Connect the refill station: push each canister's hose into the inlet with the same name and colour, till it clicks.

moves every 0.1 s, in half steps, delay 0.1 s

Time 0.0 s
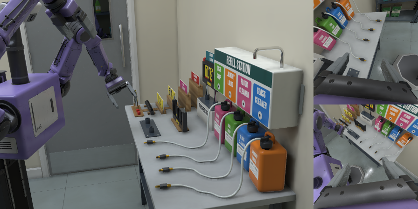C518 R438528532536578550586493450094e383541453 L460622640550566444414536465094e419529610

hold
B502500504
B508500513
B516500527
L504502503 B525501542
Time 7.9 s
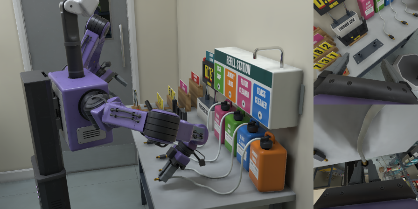C518 R498664532438577484523499403018e500587471 L448621693573566483450536421094e433529645

R508420532497414493500
R513422537498414491500
R518424542502414490500
R521426549502414490500
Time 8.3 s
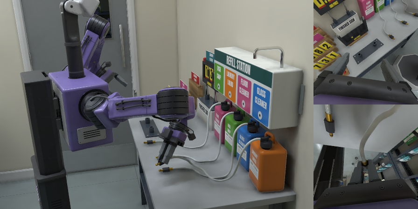C518 R499650538459579454570495429018e509575485 L449622693573566483450536421094e432529645

R526430554504414491500
R531434557504414493500
R535436560506412493500
R538438563503412495500
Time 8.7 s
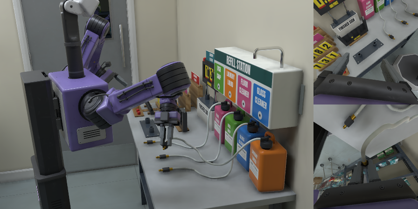C518 R504637548493582443597491476018e511560501 L448622694573566483450536421094e432529645

R542440566503412495500
R545444568501414494500
R549446571499412494500
R551450572500412492500
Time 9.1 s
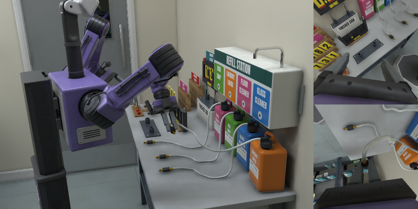C518 R512626560526582449595488530018e506548511 L448622693573566483450536421094e432529645

R553452572500412492500
R557456571500412490500
R559458571500412490500
R561462570502412490500
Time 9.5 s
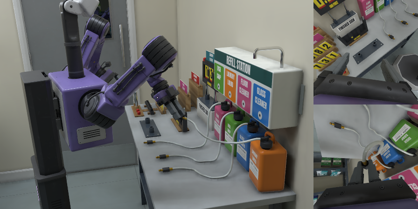C518 R522618573553579471564484575018e501542513 L448622693573566483450536421094e432529645

R564464568504412493500
R566470565506412493500
R573472564507414495500e519554426
R586474567507428497500e526554452
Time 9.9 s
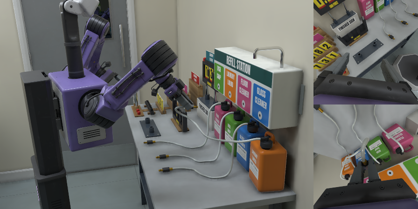C518 R534612585564577505515481597018e500544504 L448622693573566483450536421094e432529645

R602474570506446499500e531546486
R610480563504470501500
R604488552
R583494533
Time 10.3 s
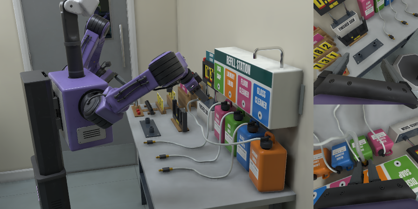C518 R552607597560576526484479596018e505552500 L449622693573566483450536421094e432529645

R561498519
R537500508
R520500504
R508500502
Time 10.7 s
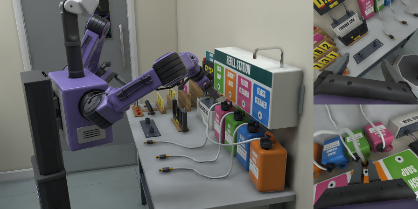C518 R563607600560576527483479596018e508553505 L448622693573566483450536421094e432529645

hold
hold
R500500500
hold
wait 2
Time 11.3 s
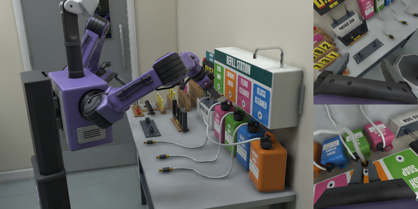C518 R564607601560576527484479596018e509553506 L448622693573566483450536421094e432529645

R511496498
R524494495502500498500
R532494494
R531496496
R529498500
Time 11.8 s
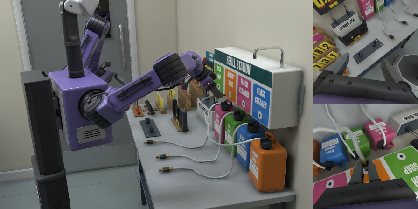C518 R567606600560575527484478596018e509554506 L448622693573566483450536421094e432529645

R526498503
R525498505
R525498505
R525500505
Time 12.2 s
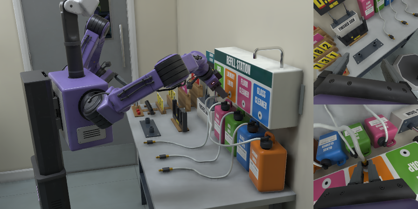C518 R572606600560575527484478596018e510555507 L448622693573566483450536421094e432529645

R524500505
R522500504
R527498506
R529498506
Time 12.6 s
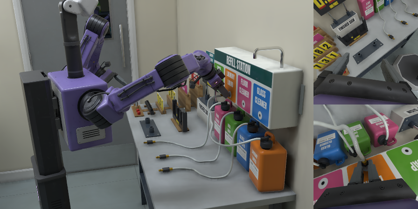C518 R574606600559576527484478596018e511556509 L448621693573566483450536421094e432529645

R531500506
hold
hold
hold
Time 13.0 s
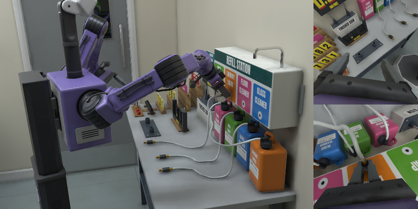C518 R575606600559576527484478596018e511556510 L447621693574566483450536422094e432529645

R520500504
R510500502
R502500502
R496498501
